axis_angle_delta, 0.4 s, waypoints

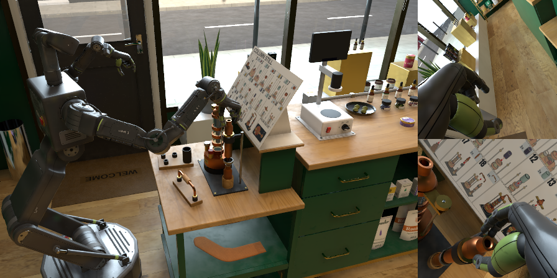R 596 -445 349, 2 -3 -100, 100 1 2, 38, tips 15 19 125, 23 72 126, 6 72 125, -10 42 59, -22 41 54. L 470 305 383, 18 -2 -98, -97 17 -18, 31, tips 15 -15 124, 15 -78 125, 6 -43 74, -10 -40 66, -21 -39 59. Base. Camera -275 -1538 1074, 50 71 -50, 82 -58 -1

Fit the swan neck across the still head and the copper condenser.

right position: 0.0 0.6 0.2; gripper: 3.5; thumb: 0.0 0.2 0.0; index: 0.0 0.0 0.0; middle: 0.0 0.0 0.0; ring: 0.0 0.0 0.5; little: 0.0 0.0 0.4
left position: 0.0 0.0 0.0; thumb: 0.0 0.0 0.0; index: 0.0 -0.1 0.0; middle: 0.0 0.0 -0.1; ring: 0.0 0.0 0.0; little: 0.0 0.0 0.0
base: 0.0 0.0 0.0
